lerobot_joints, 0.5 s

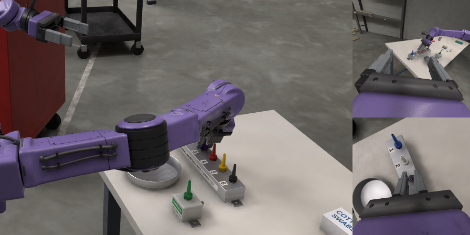R joints 98 15 73 55 109 68 -65, 659 -2 60, 12 51 -85, 97 -23 0, 19. L joints 112 124 78 129 -19 -47 131, 426 358 242, 74 -67 -10, -67 -74 0, 94. Torso joints 652. Camera -22 -1131 819, 41 78 -47, 90 -43 8
{"right_j1.pos": 97.6, "right_j2.pos": 14.5, "right_j3.pos": 72.6, "right_j4.pos": 55.0, "right_j5.pos": 108.9, "right_j6.pos": 68.1, "right_j7.pos": -65.4, "right_grip.pos": 20, "left_j1.pos": 112.3, "left_j2.pos": 123.8, "left_j3.pos": 78.2, "left_j4.pos": 129.5, "left_j5.pos": -19.1, "left_j6.pos": -46.9, "left_j7.pos": 130.7, "left_grip.pos": 100, "t1.pos": 652.3}

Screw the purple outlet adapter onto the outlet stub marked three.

{"right_j1.pos": 112.2, "right_j2.pos": 12.6, "right_j3.pos": 54.8, "right_j4.pos": 75.2, "right_j5.pos": 92.4, "right_j6.pos": 46.5, "right_j7.pos": 16.6, "right_grip.pos": 0, "left_j1.pos": 112.3, "left_j2.pos": 123.6, "left_j3.pos": 78.1, "left_j4.pos": 129.3, "left_j5.pos": -19.1, "left_j6.pos": -46.7, "left_j7.pos": 130.7, "left_grip.pos": 100, "t1.pos": 652.6}
